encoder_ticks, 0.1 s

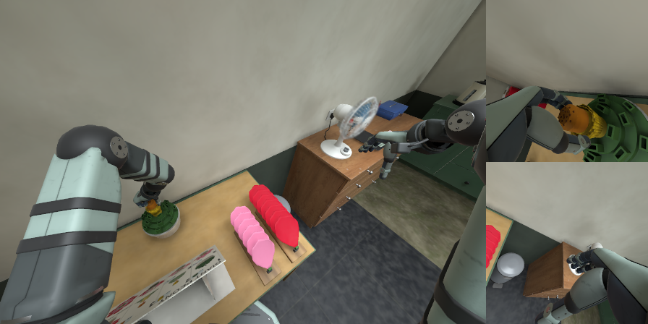R joints 161 -16 -55 114 -55 -20 -4, 454 -332 521, 0 0 -100, 100 0 0, 81, tips 13 -10 103, 18 89 104, 3 90 105, -11 90 102. L joints 119 11 2 96 44 -11 67, 483 404 215, 1 0 -100, -1 -100 0, 50, tips 13 -8 105, 20 -71 106, 5 -71 105, -8 -34 55. Torso joints 839. Base. Camera 136 2 825, 71 2 -71, 3 -100 0
3877,1868,1419,3345,1421,1819,1998,81,13,-10,103,18,89,104,3,90,105,-11,90,102,3406,2172,2070,3143,2550,1927,2813,50,13,-8,105,20,-71,106,5,-71,105,-8,-34,55,839,0,0,2048

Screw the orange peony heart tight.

3878,1868,1419,3346,1421,1818,1997,81,13,-10,103,18,89,104,3,90,105,-11,90,102,3337,2162,2101,2979,2649,1698,2937,50,13,-8,105,20,-70,106,5,-71,105,-8,-34,56,839,0,0,2048
